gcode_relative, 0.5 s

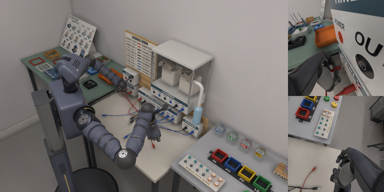R 412 -339 1059, 17 49 -85, 0 -87 -50, 9, tips 18 30 106, 18 64 108, 7 43 74, -10 40 66, -22 39 60. L 557 410 833, 40 11 -91, 26 -96 0, 0, tips 18 -36 105, 19 -57 108, 6 -45 63, -10 -42 56, -22 -42 51. Base. Camera -142 -1209 2133, 39 69 -61, 88 -48 1

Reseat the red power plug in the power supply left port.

T1 G91 G1 X0.0 Y0.0 Z0.0 A0.0 B0.0 C0.0 S9.3
T2 G91 G1 X-14.2 Y-3.8 Z-0.1 A0.0 B0.0 C0.0 S0.0
